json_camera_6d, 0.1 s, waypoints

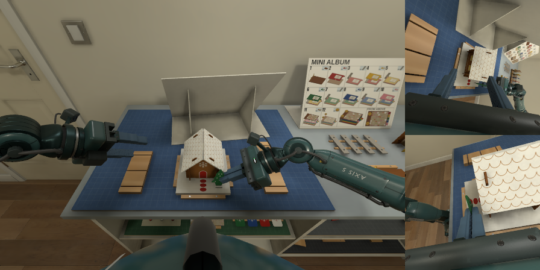R 66 128 489, -81 43 39, -1 -68 73, 2. L -177 32 433, 62 13 77, 71 -51 -49, 60. Base. Head 0 43. Camera 501, 0 -73 -68
{"right": {"position": [0.066, 0.128, 0.489], "rotation": [-0.580, -0.591, -0.561, -0.014, -0.681, 0.732], "gripper": 0.002}, "left": {"position": [-0.177, 0.032, 0.433], "rotation": [-0.334, -0.848, 0.412, 0.707, -0.514, -0.485], "gripper": 0.060}, "base": [0.000, 0.000, 0.000], "head": [0.000, 0.750]}

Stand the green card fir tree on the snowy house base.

{"right": {"position": [0.066, 0.131, 0.493], "rotation": [-0.580, -0.591, -0.561, -0.014, -0.681, 0.732], "gripper": 0.000}, "left": {"position": [-0.176, 0.033, 0.432], "rotation": [-0.333, -0.849, 0.411, 0.712, -0.512, -0.481], "gripper": 0.060}, "base": [0.000, 0.000, 0.000], "head": [0.002, 0.749]}
